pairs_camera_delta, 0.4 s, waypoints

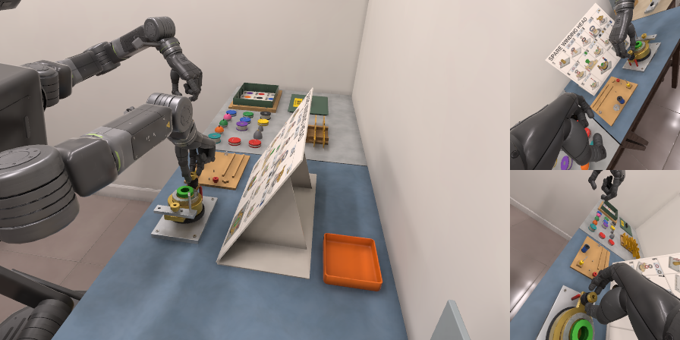R -154 8 857, -3 87 49, 29 -46 84, 22, tips 15 28 125, 24 65 125, 6 65 126, -10 40 66, -21 39 59. L -213 -214 1082, -3 86 50, -82 -31 49, 18, tips 16 -23 107, 17 -70 108, 6 -44 74, -10 -40 66, -22 -39 59. Base. Camera 533, 3 -87 -50

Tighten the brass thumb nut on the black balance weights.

R: position x=+1 y=+0 z=+0 rotation rx=+1.4 ry=-38.3 rz=-21.8 thumb thumb_x=+0 thumb_y=+0 thumb_z=+0 index index_x=+0 index_y=+0 index_z=+0 middle middle_x=+0 middle_y=+1 middle_z=+0 ring ring_x=+0 ring_y=+0 ring_z=+0 little little_x=+0 little_y=+0 little_z=+0 | L: position x=+0 y=+0 z=+0 grip=+1 thumb thumb_x=+0 thumb_y=+0 thumb_z=+0 index index_x=+0 index_y=+0 index_z=+0 middle middle_x=+0 middle_y=+0 middle_z=+0 ring ring_x=+0 ring_y=+0 ring_z=+0 little little_x=+0 little_y=+0 little_z=+0 | base forward=+0 left=+0 turn_left=+0.0
